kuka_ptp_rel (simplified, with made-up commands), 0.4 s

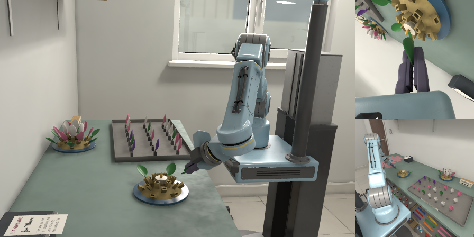R joints -65 50 0 82 -70 93 45, 399 433 112, 45 -58 -68, -4 74 -67, 3. Torso joints 473. Base. Camera 580 1326 508, -15 -95 -27, -99 14 4

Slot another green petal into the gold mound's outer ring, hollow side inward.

PTP_REL {A1 -2.65, A2 8.92, A3 -1.48, A4 -11.16, A5 -2.13, A6 5.66, A7 -11.13}
GRIP(0.0)
